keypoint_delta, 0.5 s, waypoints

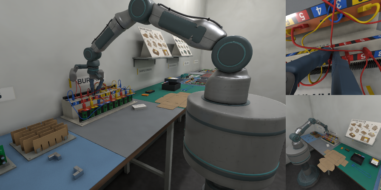R -313 250 957, -11 98 17, -90 -2 -43, 8. Base. Camera 1177, 0 27 96, 100 0 0

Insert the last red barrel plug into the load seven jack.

R499506503513503498491502487 B500500500
